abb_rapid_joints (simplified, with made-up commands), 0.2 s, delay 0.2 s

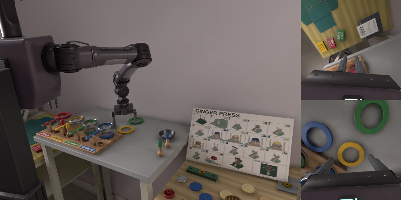R joints 85 53 -117 98 -60 -7 112, 438 -275 43, 0 0 -100, 39 -92 0, 110. L joints 99 42 -123 92 -63 6 2, 502 244 113, 0 0 -100, 68 -74 0, 24. Torso joints 916. Base. Camera -748 -776 636, 91 26 -33, 25 -97 -7
T_ROB_R: MoveAbsJ [85.0,52.6,-117.2,98.4,-59.5,-7.4,111.8], v10, fine, tool0;
T_ROB_R: g_MoveTo 109.8;
T_ROB_L: MoveAbsJ [98.9,41.8,-123.1,92.3,-62.6,5.6,2.4], v10, fine, tool0;
T_ROB_L: g_MoveTo 23.7;
Set_torso [916.3];
Set_base [0.0,0.0,0.0];

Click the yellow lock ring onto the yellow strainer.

T_ROB_R: MoveAbsJ [82.0,51.3,-117.5,95.8,-56.6,-8.6,111.1], v80, fine, tool0;
Set_base [0.1,0.0,0.0];
